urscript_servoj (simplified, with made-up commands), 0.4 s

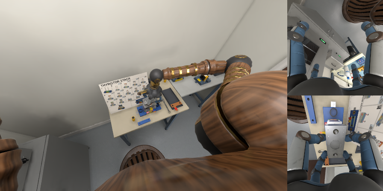R joints 66 84 -109 136 68 -80 118, 482 -253 172, 7 1 -100, 71 -71 5, 72, tips 0 -47 178, 46 4 177, 4 45 177, -45 -4 177. L joints 7 110 59 143 -126 -91 -66, 127 526 514, 0 0 -100, 0 -100 0, 195, tips 0 110 179, 110 0 179, 0 -110 179, -110 0 179. Torso joints 476. Base. Head -22 55. Camera 103 -28 849, 53 -22 -82, -38 -93 0
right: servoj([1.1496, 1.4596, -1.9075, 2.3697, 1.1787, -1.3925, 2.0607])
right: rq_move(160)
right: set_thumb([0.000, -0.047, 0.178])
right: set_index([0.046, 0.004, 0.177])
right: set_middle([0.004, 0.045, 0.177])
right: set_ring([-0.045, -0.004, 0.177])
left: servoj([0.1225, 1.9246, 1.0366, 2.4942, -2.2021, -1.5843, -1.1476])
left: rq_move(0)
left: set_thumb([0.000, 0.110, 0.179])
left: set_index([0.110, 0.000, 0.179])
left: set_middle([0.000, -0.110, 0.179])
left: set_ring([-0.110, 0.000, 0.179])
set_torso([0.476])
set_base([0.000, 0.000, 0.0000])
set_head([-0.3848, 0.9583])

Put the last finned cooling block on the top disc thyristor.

right: servoj([1.1447, 1.4333, -1.9669, 2.3421, 1.1188, -1.3609, 2.0596])
right: rq_move(180)
right: set_thumb([0.001, -0.028, 0.170])
right: set_index([0.022, -0.015, 0.168])
right: set_middle([-0.015, 0.021, 0.166])
right: set_ring([-0.022, 0.015, 0.167])
left: servoj([0.1227, 1.9244, 1.0377, 2.4949, -2.2010, -1.5837, -1.1480])
set_base([0.000, 0.000, 0.0004])
set_head([-0.3832, 0.9588])
